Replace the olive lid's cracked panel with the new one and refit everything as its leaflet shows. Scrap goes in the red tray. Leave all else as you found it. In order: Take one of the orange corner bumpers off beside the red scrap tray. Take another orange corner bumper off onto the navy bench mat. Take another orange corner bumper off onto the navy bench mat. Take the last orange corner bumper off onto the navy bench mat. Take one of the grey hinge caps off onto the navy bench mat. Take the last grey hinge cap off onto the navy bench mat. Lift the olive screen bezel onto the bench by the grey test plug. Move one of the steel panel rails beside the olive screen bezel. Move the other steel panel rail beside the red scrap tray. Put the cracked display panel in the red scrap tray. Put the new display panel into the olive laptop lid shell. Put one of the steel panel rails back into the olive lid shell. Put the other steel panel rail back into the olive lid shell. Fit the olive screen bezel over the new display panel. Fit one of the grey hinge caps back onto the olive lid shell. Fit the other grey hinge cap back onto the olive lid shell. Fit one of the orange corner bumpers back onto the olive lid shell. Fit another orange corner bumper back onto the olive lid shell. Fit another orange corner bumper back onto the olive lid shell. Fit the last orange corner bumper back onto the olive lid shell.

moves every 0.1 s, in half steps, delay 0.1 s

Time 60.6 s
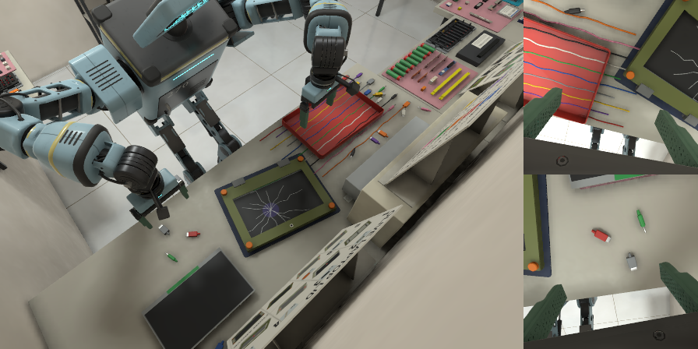C559 R431684335500600501429500429110e359615357 L537672406500600500430500429110e538628482

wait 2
R499498498
R494496495499502498500
R490494493497504500500
R486492491497504500500
R485490489496506498500
R481490487495506496500e477498509
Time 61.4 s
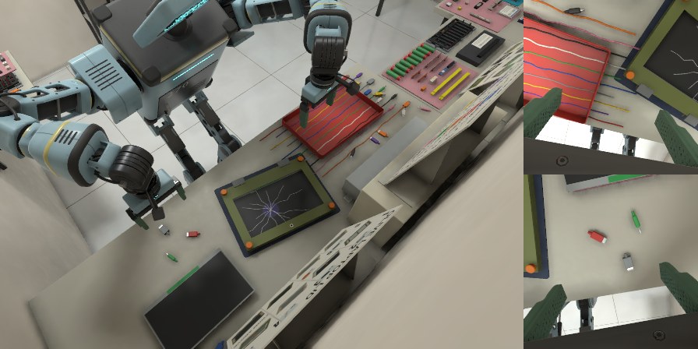C559 R429682333501600498427500432110e355616357 L537672406500600500430500429110e538628482

R477488485495508496500e475498510
R473486483495508496500e471500511
R469486481495510496500e469502512
R467484482496510495500e467506512
R467484482495512494500e463508514
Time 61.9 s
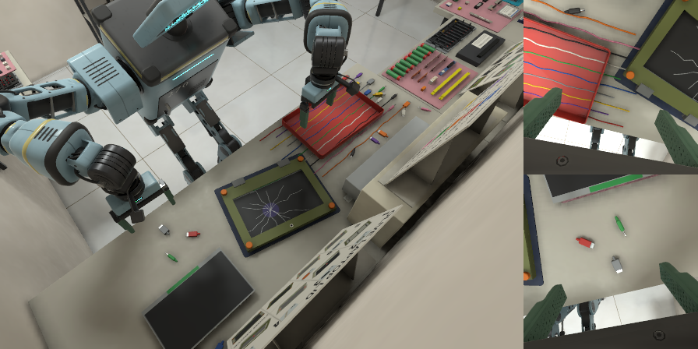C559 R422679329504600494422500437110e347616360 L537672406500600500430500429110e538628482

R464486481494512495500e462508515
R463488482495512494500e461514514
R463488482495512494500e459516515
R461492484494512492500e459520515
R463494487496512491500e458526513
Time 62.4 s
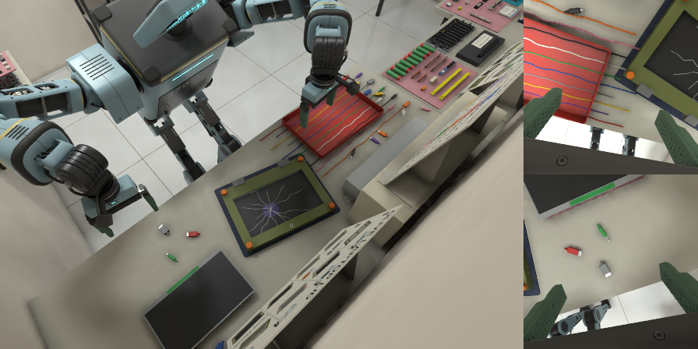C559 R412675324510599488415502447110e335620365 L537672406500600500430500429110e538628482

R466496487496512491500e461530511
R470498489497512490500e464532511
R476500490497510490500e467534509
R480502492497508490500e470538507
R484506494499508488500
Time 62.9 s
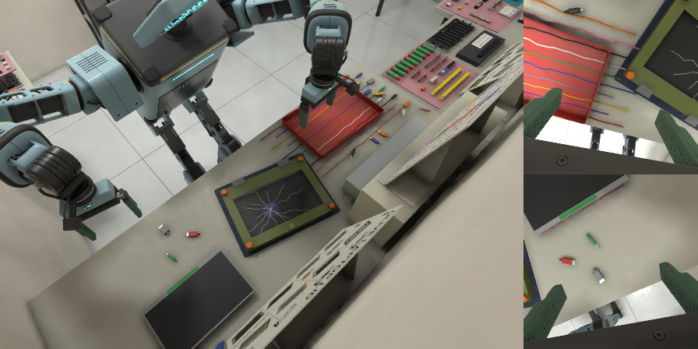C559 R404675321519597484411510456110e325630367 L537672406500600500430500429110e538628482

R490508497499508488500
R498506497498506487500e483544500
R506506498498502487500e486552495
R513508501499500488500e496548491
R518508502497500490500e499548488
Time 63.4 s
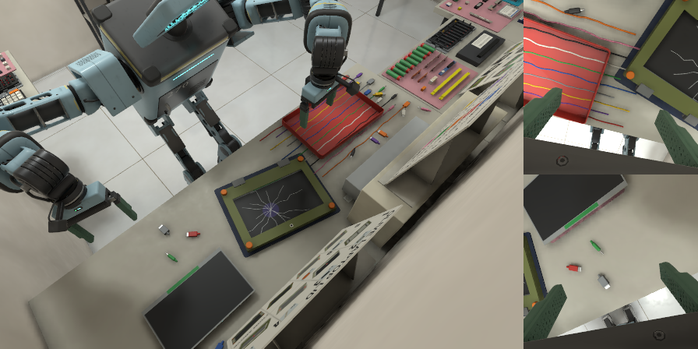C559 R403676320530594481411520459110e321643367 L537672406500600500430500429110e538628482

R524504502497500490500e507544485
R531500505497498490500e510542483
R535502507497498490500e513540481
R539496506496496491500
R542494507495494494500e524532478
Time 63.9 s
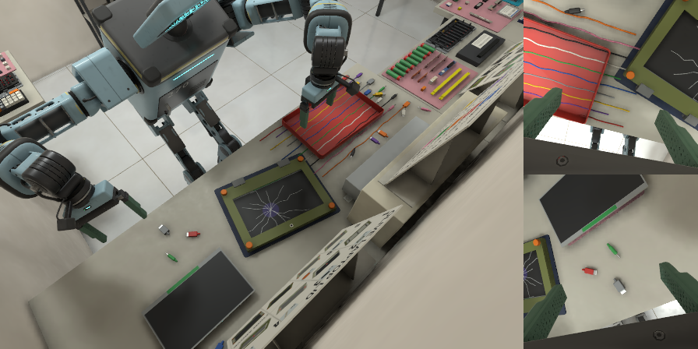C559 R411677321539590479414528458110e324655362 L537672406500600500430500429110e538628482

R542490507494494495500e528524477 Le498496501
R543488508494494495500e527518476
R547482511492494496500e533512474
R547480511490494497500e531504475
R545480512490492497500e529500479
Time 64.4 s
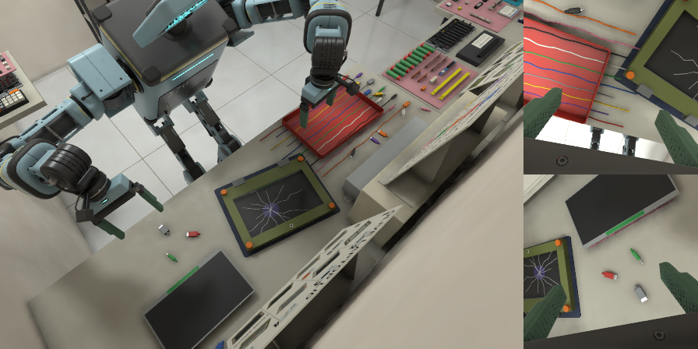C559 R423673324545586476418529451110e332659355 L537671406500600500430500429110e538628482

R544476513489492498500e534498478
R542474514487494499500e536492479
R541472515487494499500e533488481
R538470515487494499500e534484483
R535468514487494499500e531480485
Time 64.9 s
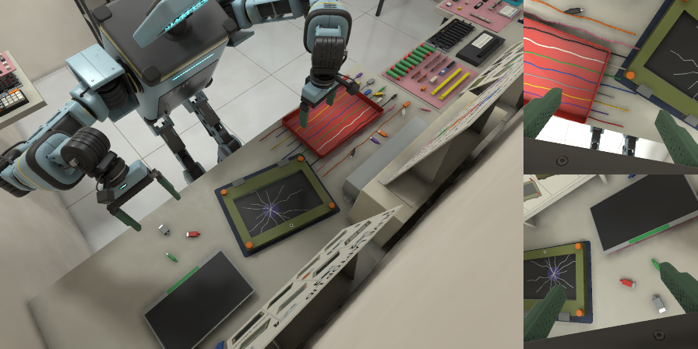C559 R436665328547582469422523442110e342657350 L537672406500600500430500429110e538628482

R532468514486496501500e529478486
R531468515486496501500e529476489 Le500500500
R529470513486496501500e527474493
R525470511487496502500e524476492
R521470512487498502500e521474495
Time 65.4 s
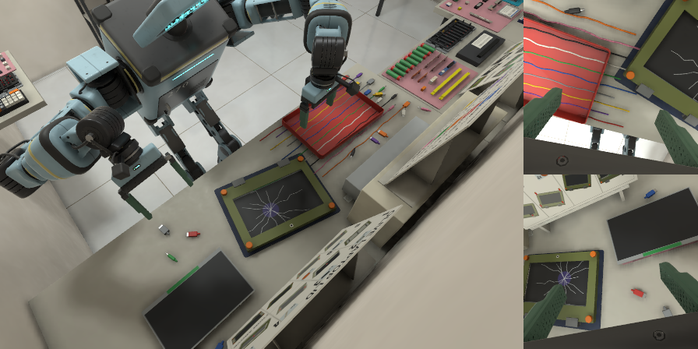C559 R444658331548578460424515437110e350650347 L537672406500600500430500429110e538628482

R518472512487498502500e518472497
R517472510486498501500e516474498
R514474509488500501500e513478498
R511480509491500501500e513476501
R510482507490500500500e513482501
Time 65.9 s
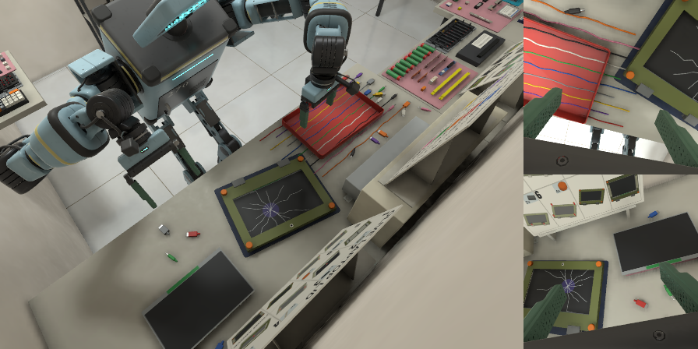C559 R448650334547574452425506435110e354643347 L537672406500600500430500429110e538628482

R507482507490498500500e508484501
R506484505493498500500e511484502
R505488504496500501500e506488501
R504492502496500501500e508490501
R502494503e501492502
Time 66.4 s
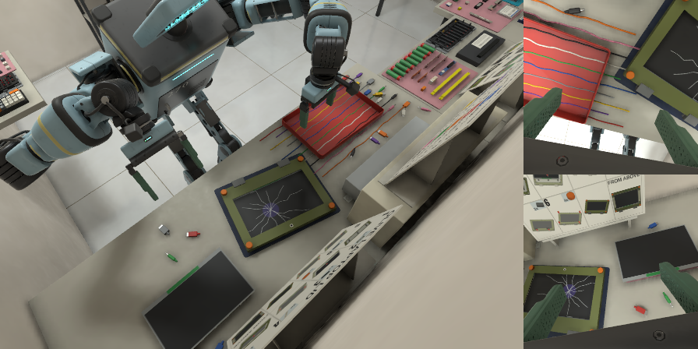C559 R450646336547571447425501434110e356639347 L537672406500600500430500429110e538628482

R501496502
hold
hold
hold
B504500493
B514500478
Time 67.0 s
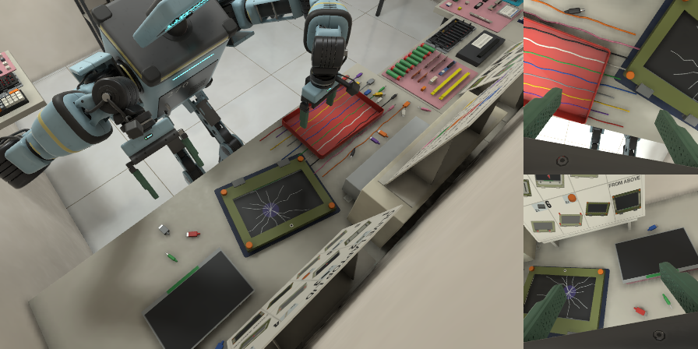C559 R450645336547570446425500434110e356639347 L537672406500600500430500429110e538628481

B525500460
B533499448
B537498442
B535499445
B528499456
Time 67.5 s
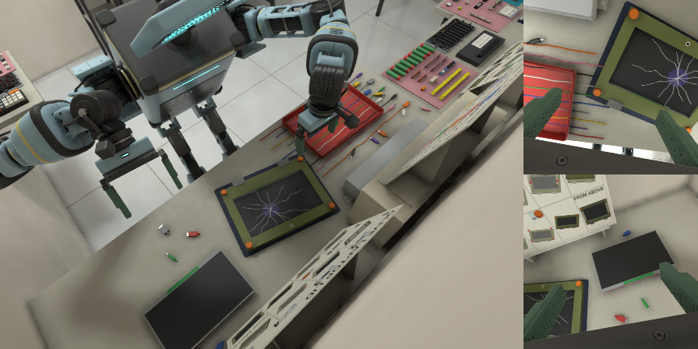C559 R435645319537570439415500448110e342639347 L532672372500600500418500442110e547628443

B517500472
hold
hold
hold
hold
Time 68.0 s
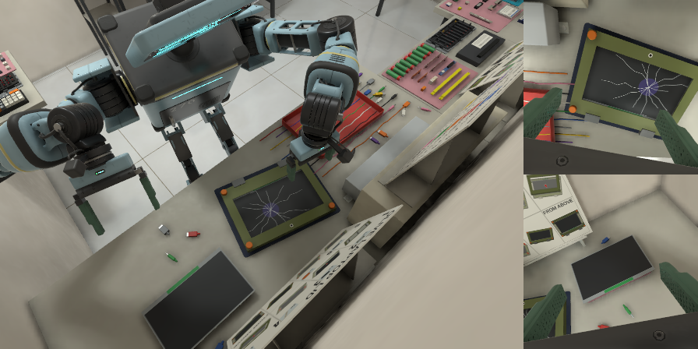C559 R427645314533570436411500454110e339639347 L528671361500600500415500448110e548628434

hold
hold
hold
R511510509504500499460 L510514497499498498460
R527524517510498500460 L521534492495494496460
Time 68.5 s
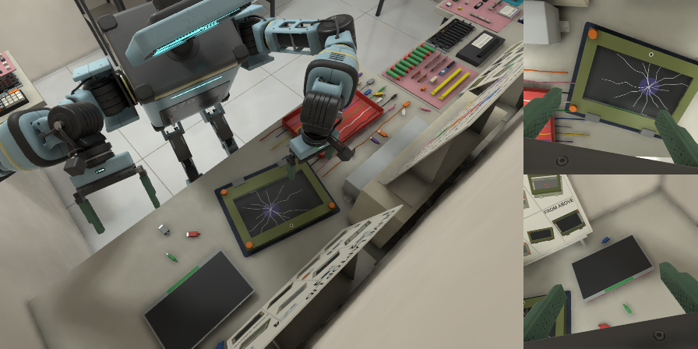C559 R428645314533570437411500454107e339639347 L529672360501600500415500448110e548628434

R551542530517498503460 L538560485490488493460
R568554543521498502460 L552580480486484491460
R577560548524496502460 L558590481486482491463e523536511
R578562550526496501460 L558592481486482491500e520536510
R575564550526496501460e566502479 L552592480487486489500e515540504
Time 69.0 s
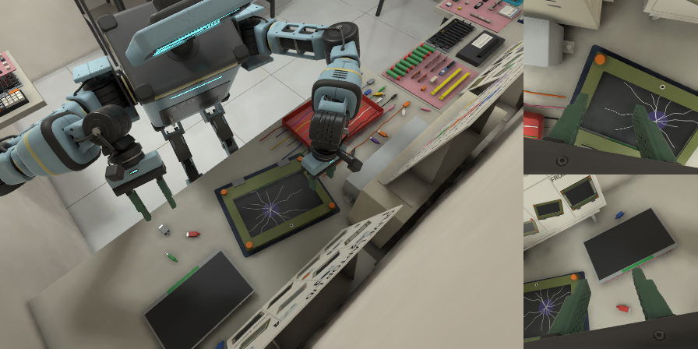C559 R446661326533582454412508453028e355639340 L543694355510599489423501436037e554638436

R575564550526496501472 L544588483490488493500e510542497
R576562551527496500500 L531570488e507534500
R576562551526496501500 L516548496
R575560550526496501500 L506522498499500498500
R576560551526496501500 L500506500
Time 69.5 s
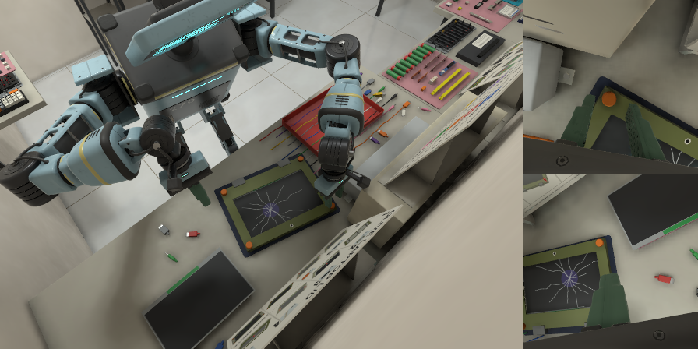C559 R467678340532592477414519453000e375643336 L550711352514598485427500432037e555646436

R576560551526496501500
R576560551526496501500e573534499
R576560551526496501500e572530505
R576560551526496501500
R575560550524496500500
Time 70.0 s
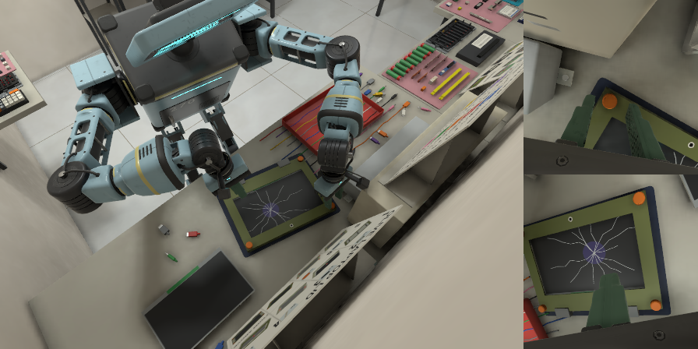C559 R486693353531595499415527456000e396652336 L550710353515598485427500432037e555645436

R571566547524496500500
R558568537517498500500
R541574527510498500500
R526574516504500499500e521538509
R516566508e512530506
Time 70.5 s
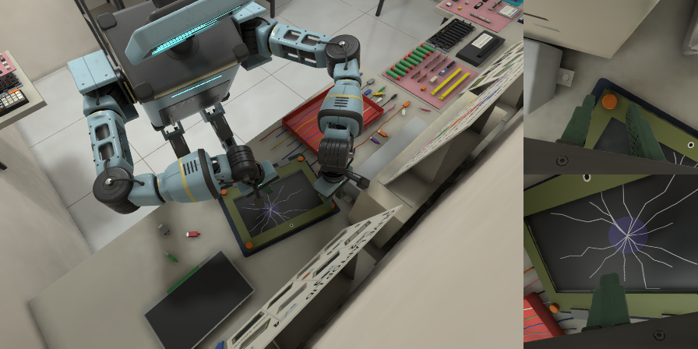C559 R502712363530594516415533459000e410665340 L550711353515598485427501432037e555645436

R508546504e505522504
R503528500
R499520498
R497522500
R497524500
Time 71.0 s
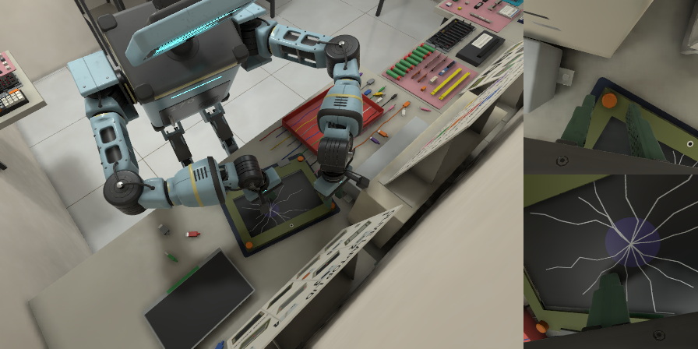C559 R503720364531594515416535459000e410668341 L550710353515598485427500432037e555646436

hold
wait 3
L502502496
hold
hold
hold
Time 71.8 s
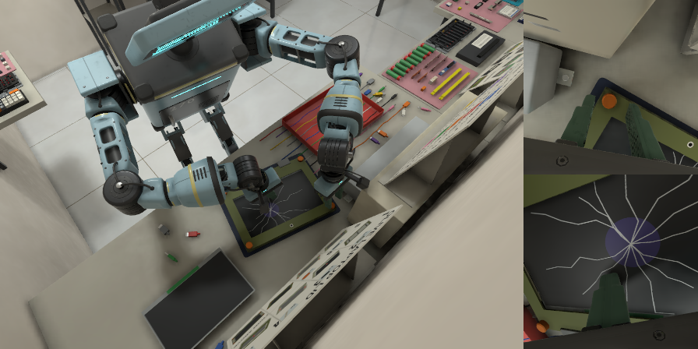C559 R503720364531594515416535459000e410668341 L550710353515598485427500432037e555646436

L503522498
L503540498
L503540498
L500526497
L502512499
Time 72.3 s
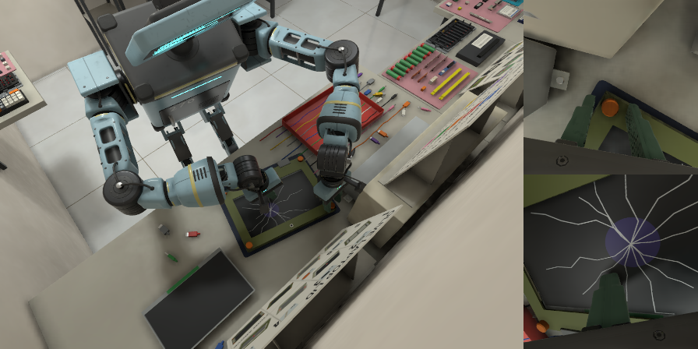C559 R503720364531594515416535459000e410668341 L550718352515598485427501432037e555650435

L502504499
hold
L502502499500500500463
hold
hold
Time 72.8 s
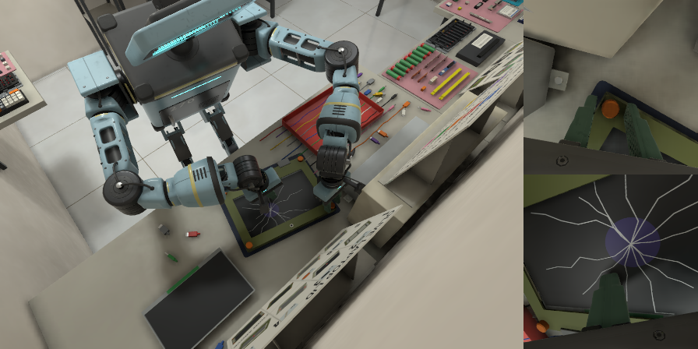C559 R503720364531594515416535459000e410668341 L550718352515598485427500432019e555650435

hold
L502500499
L502492499
L502482499
L502474499
L500478497e497482500
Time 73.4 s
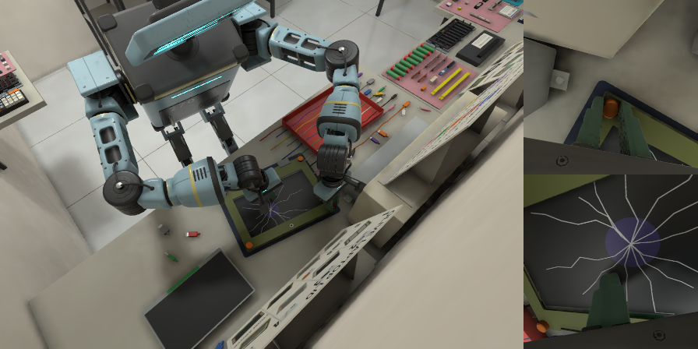C559 R503720364531594515416535459000e410668341 L550715353515598485427501432018e555648435

L500488497
hold
hold
hold
L504494512
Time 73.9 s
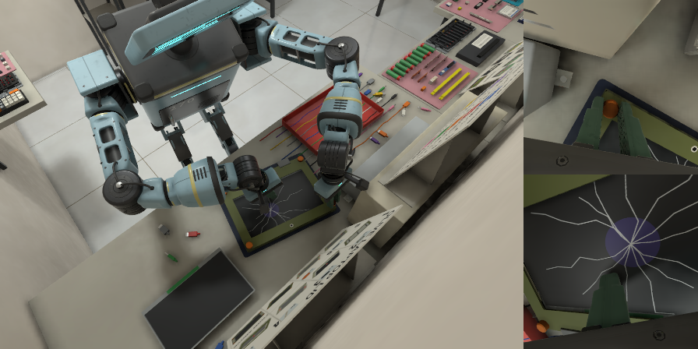C559 R503720364531594515416535459000e410668341 L550713352515598485427501432018e555647435

L509488530501504502500
L516492557501512502500
L521498584500516500500
L523502597500518500500
L524504601501520502500e538498604
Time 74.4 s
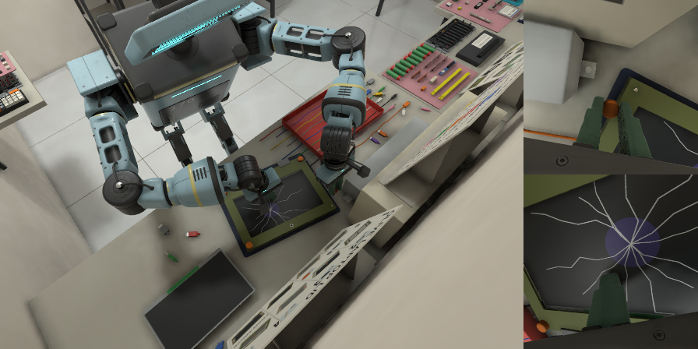C559 R503720364531594515416535459000e410668341 L554711371513598483420500440018e564646454

L524504601501520502500e529502602
L524506599503518500500e523510604
L523516594502518499500e516518597
L521530581500516500500e509520587
L514548554e504522554
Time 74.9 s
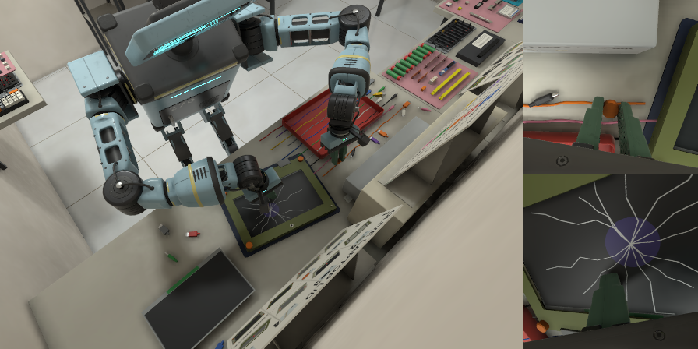C559 R503720364531594515416535459000e410668341 L559713395510598481411500454018e570649481

L508556524e502520520
L503546508
L500528500
L502516499
L502506499
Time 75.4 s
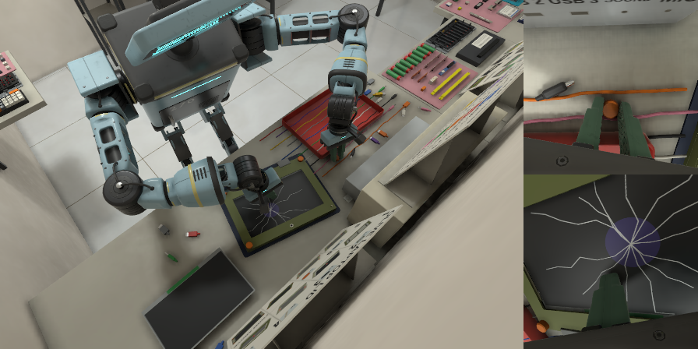C559 R503720364531594515416535459000e410668341 L560724400509598481410500456018e570652484

hold
hold
L502504499501500502518
hold
hold
hold
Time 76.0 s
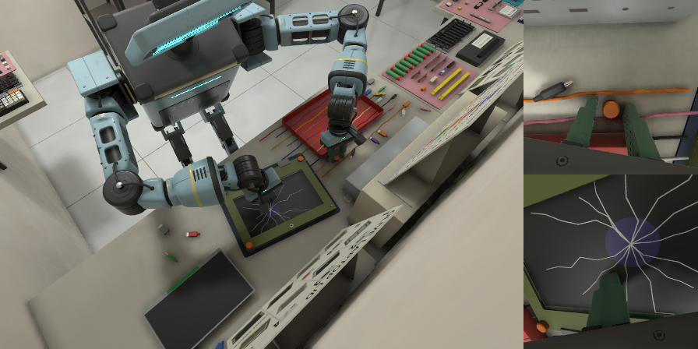C559 R503720364531594515416535459000e410668341 L560724400509598481410500456036e570652484

L500492497
L500476497
L490458497502500499500
L472442495
L445450492507500503500
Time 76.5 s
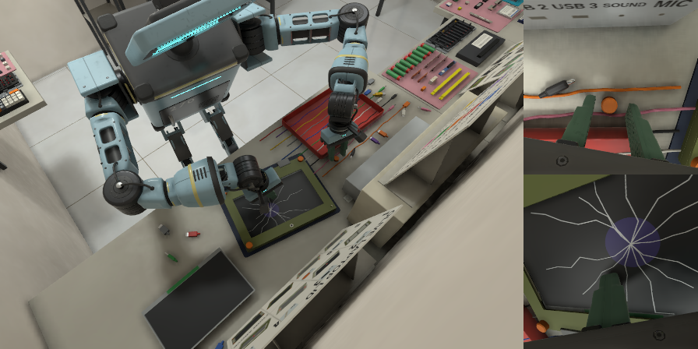C559 R503720364531594515416535459000e410668341 L558717400509598482410500456036e570650484

L421476490515500507500e495470449
L407496491519500509500
L401502490520500510500
L413508491519500509500
L437516494515500507500
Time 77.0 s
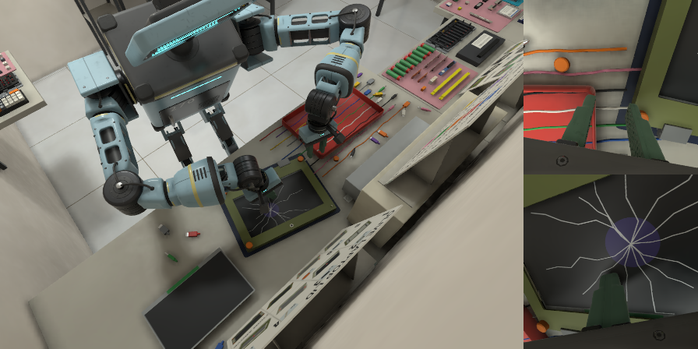C559 R503720364531594515416535459000e410668341 L535712398503600496410501456036e568644466

L460520496
L485522496
L499522498
L502518499501500502500
L502512499
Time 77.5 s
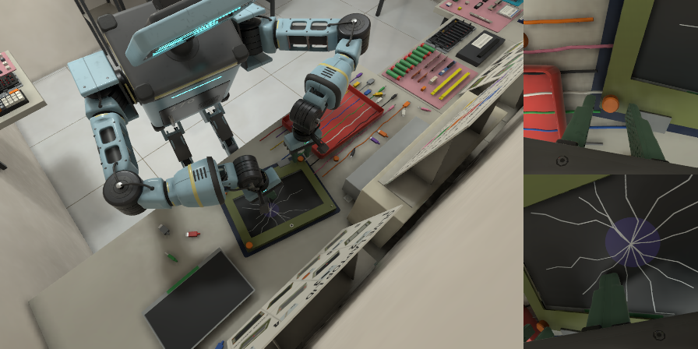C559 R503720364531594515416535459000e410668341 L528717397501600500410501456036e567647461

hold
L502504499
L502502499500500500464
hold
hold
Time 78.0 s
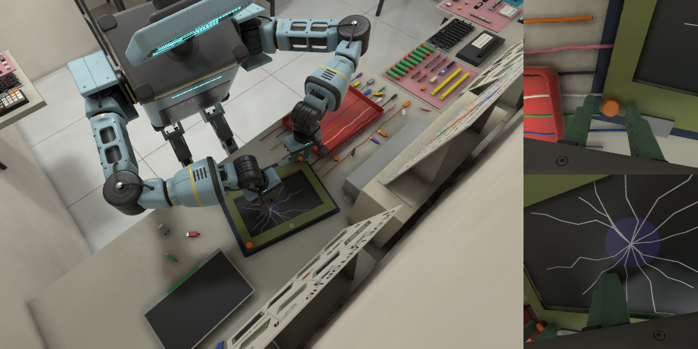C559 R503720364531594515416535459000e410668341 L528718397500600501410501456022e567647461

hold
hold
L500492497e500486503
L500482497
L502476499
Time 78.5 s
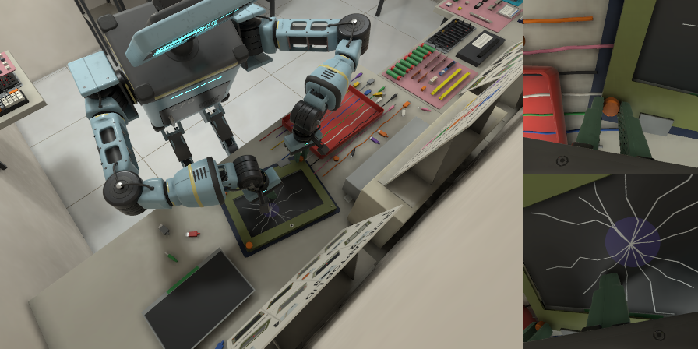C559 R503720364531594515416535459000e410668341 L528716397500600501410501456019e567645461

L502478499
L502488499
hold
hold
L498494511
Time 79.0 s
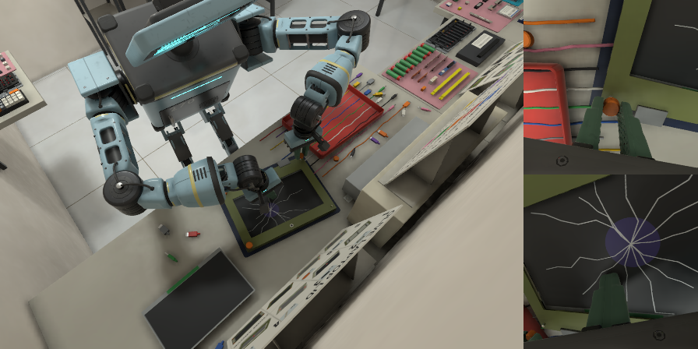C559 R503720364531594515416535459000e410668341 L528713397500600501410501456019e567644462

L493490527
L483506549
L480528561
L485546548
L493556525e504522505
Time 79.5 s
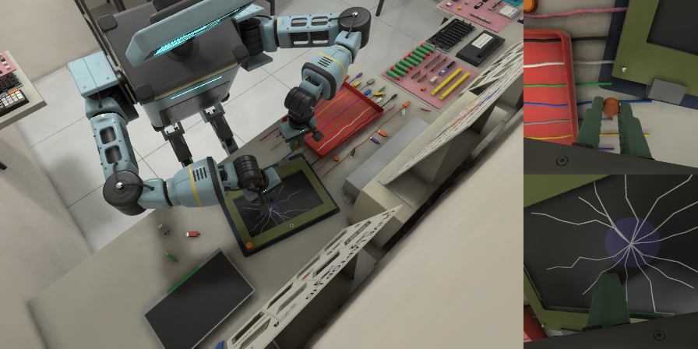C559 R503720364531594515416535459000e410668341 L524717410501600500410501456019e569647469

L499546508e502516496
L498530501e501512494
L500516500e500506497
hold
hold
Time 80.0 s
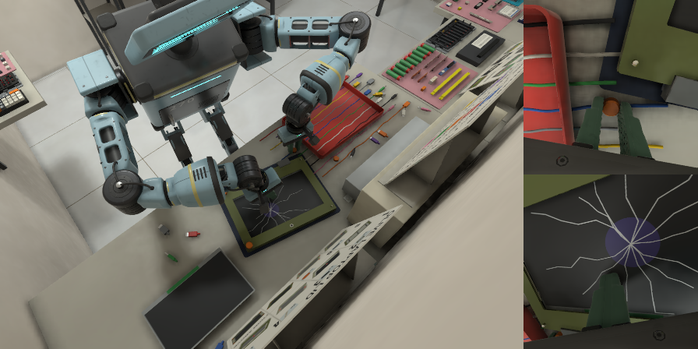C559 R503720364532594515416535459000e410668341 L523724411500600501410501456019e569649469

L502502499500500500518
hold
hold
L502502499
R497514500 L502492499
R497496500 L502476499
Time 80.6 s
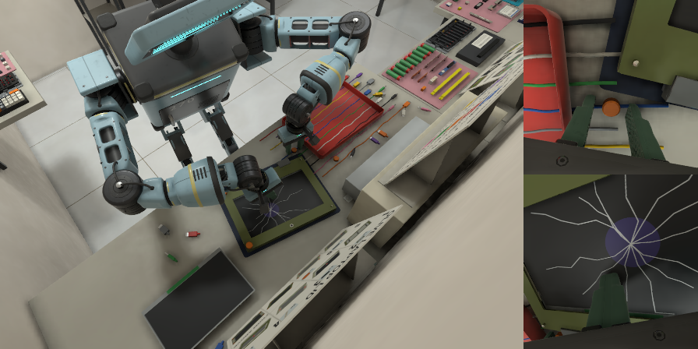C559 R503720364531594515416535459000e410668341 L523724411501600501410501456037e569649469

R495470489500500503537 L496456488500500500463
R488438469 L490440473
R474442443496500508500 L479448451499500506500
R462472419493500517500 L471472425493500515500e485488449
R456496404489500523500 L466494411490500520500e485502444
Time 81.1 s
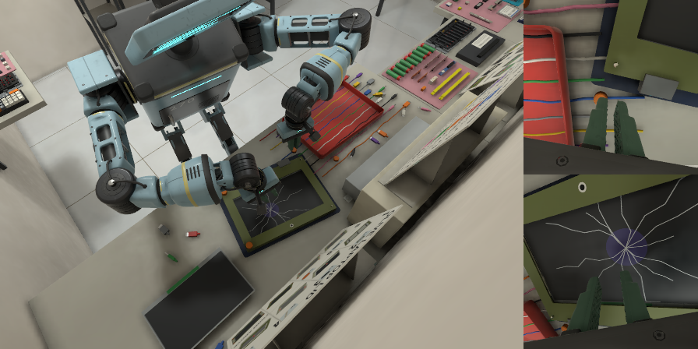C559 R499710355526596513414529458037e408661339 L520712403497600499410497456000e567644462

R454502398489500525500e496476498 L462500406490500520500e484508440
R453502401489500525500e503476500 L461500408490500520500e483512438
R457502403489500523500e510480503 L462500406490500520500
R464506420491500519500 L463504411491500521500
R474502443492500513500 L464508412488500521500
